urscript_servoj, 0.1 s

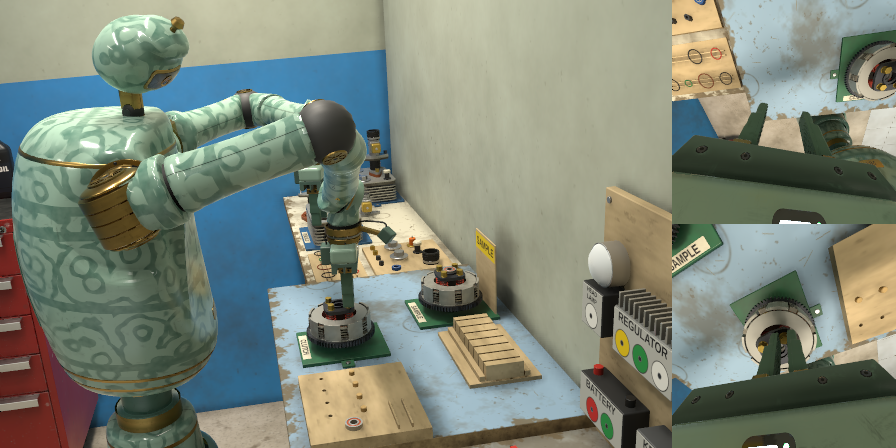R joints 115 6 -126 102 122 -64 114, 407 -17 946, 0 -1 -100, -20 -98 1, 11. L joints 102 55 -93 125 129 -109 85, 388 221 1045, 0 0 -100, -34 -94 0, 45. Torso joints 354. Base. Camera 242 -1300 1519, 11 94 -31, 99 -14 -7
servoj([2.0076, 0.0993, -2.2038, 1.7814, 2.1250, -1.1083, 1.9919]) # right
rq_move(230) # right
servoj([1.7835, 0.9605, -1.6252, 2.1784, 2.2499, -1.9028, 1.4774]) # left
rq_move(150) # left
set_torso([0.354])
set_base([0.000, 0.000, 0.0000])

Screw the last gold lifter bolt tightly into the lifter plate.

servoj([2.0299, 0.0759, -2.2313, 1.7767, 2.1472, -1.0706, 2.1607]) # right
rq_move(239) # right
servoj([1.7834, 0.9620, -1.6247, 2.1783, 2.2500, -1.9027, 1.4758]) # left
set_base([0.000, 0.000, 0.0003])
